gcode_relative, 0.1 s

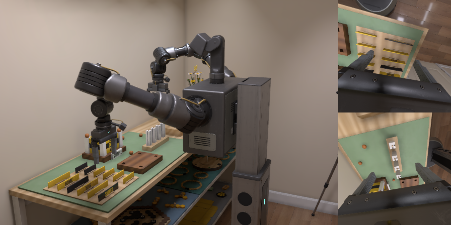R 525 -330 252, 0 7 -100, -100 -3 0, 110. L 415 325 181, 0 0 -100, 0 100 0, 110. Base. Camera -464 1445 727, 44 -86 -25, -89 -45 -2

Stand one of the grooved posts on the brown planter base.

T1 G91 G1 X-0.9 Y-6.0 Z2.1 A-1.3 B-0.3 C-0.6 S110.0
